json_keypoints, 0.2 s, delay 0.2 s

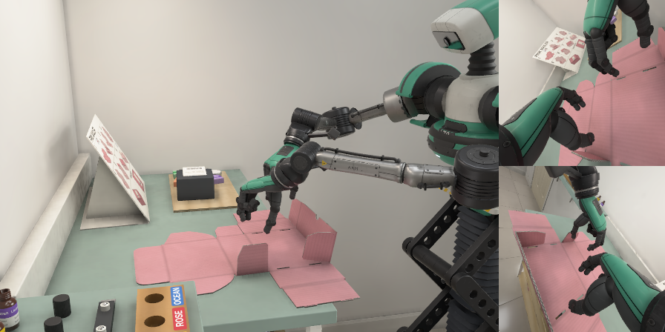R 529 -72 973, 5 4 -100, 81 58 7, 61, tips 15 10 125, 24 85 126, 6 86 125, -9 40 66, -21 39 59. L 633 44 960, 20 -7 -98, -52 84 -17, 54, tips 15 -12 124, 23 -81 125, 7 -82 125, -10 -40 66, -21 -40 59. Base. Camera 897 1093 1377, -22 -94 -25, -97 23 -1
{"right": {"points": [523.1, -77.2, 1093.1, 496.6, -96.0, 970.7, 562.0, -48.8, 976.0], "thumb": [15.1, 10.0, 124.7], "index": [23.6, 85.1, 125.7], "middle": [6.5, 86.5, 125.5], "ring": [-9.4, 39.8, 65.6], "little": [-20.9, 39.1, 59.2]}, "left": {"points": [608.6, 52.0, 1076.9, 613.4, 74.7, 953.5, 652.0, 12.6, 965.8], "thumb": [14.7, -12.1, 124.4], "index": [23.4, -81.1, 125.2], "middle": [6.6, -81.6, 125.2], "ring": [-9.5, -40.1, 65.7], "little": [-21.4, -39.5, 59.2]}, "base": [0.0, 0.0, 0.000]}

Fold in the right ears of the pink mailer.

{"right": {"points": [473.2, -168.3, 1093.9, 453.5, -184.0, 970.1, 514.2, -134.3, 979.4], "thumb": [15.2, 10.5, 124.7], "index": [23.6, 83.7, 125.2], "middle": [6.4, 83.0, 125.4], "ring": [-10.0, 39.9, 66.5], "little": [-21.0, 38.5, 59.5]}, "left": {"points": [556.5, 19.3, 1060.4, 532.8, 47.9, 938.1, 599.4, -9.5, 943.5], "thumb": [14.6, -4.0, 124.5], "index": [23.4, -89.4, 125.2], "middle": [6.6, -89.5, 125.2], "ring": [-9.6, -40.2, 65.7], "little": [-21.4, -39.6, 59.0]}}
